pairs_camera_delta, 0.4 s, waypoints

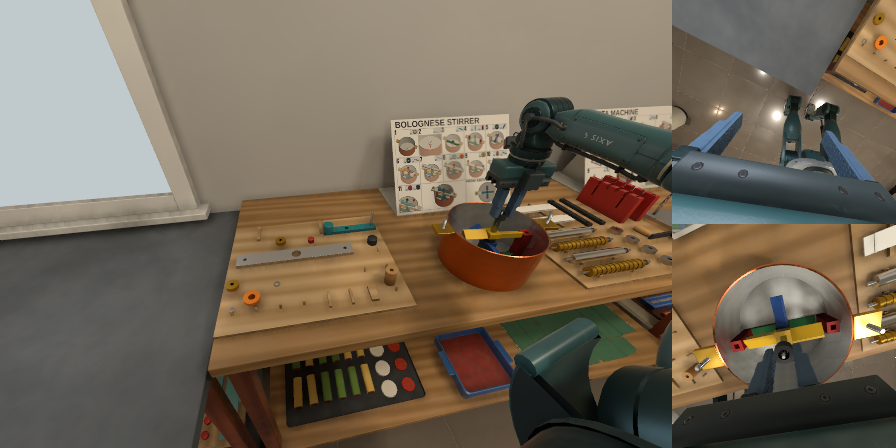R 384 -29 595, 0 81 58, 100 -5 7, 25. L -333 106 140, 0 81 59, 91 -24 33, 110. Base. Head -24 36. Camera 478, 0 -81 -59

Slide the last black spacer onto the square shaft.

R: position x=+0 y=+11 z=+8 rotation rx=-0.3 ry=-1.1 rz=-1.1 grip=-9 | base forward=+0 left=+0 turn_left=+0.0 | head pan=-0.1 tilt=+0.0
